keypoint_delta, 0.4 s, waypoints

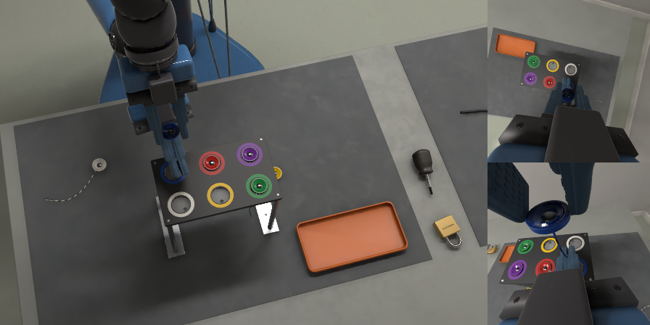R -75 913 389, 32 49 -81, -93 0 -37, 2. L -80 796 400, 12 91 -41, -96 0 -28, 27. Camera 1128, 3 91 40, 100 -3 0

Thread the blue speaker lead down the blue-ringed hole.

R501502501509501503489501495 L499503500527499508476499494
